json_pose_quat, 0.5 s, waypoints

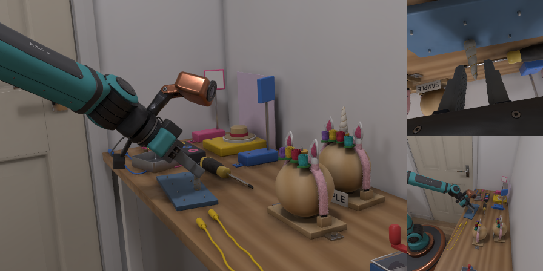R 583 161 55, 70 -10 -71, 14 99 0, 24. Base. Camera 130 -716 352, 47 85 -23, 87 -49 -6
{"arm": {"position": [0.583, 0.161, 0.055], "rotation": [0.381, 0.065, 0.922, -0.027], "gripper": 0.024}, "base": [0.000, 0.000, 0.000]}

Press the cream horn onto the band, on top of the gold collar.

{"arm": {"position": [0.583, 0.160, 0.031], "rotation": [0.381, 0.066, 0.922, -0.027]}}
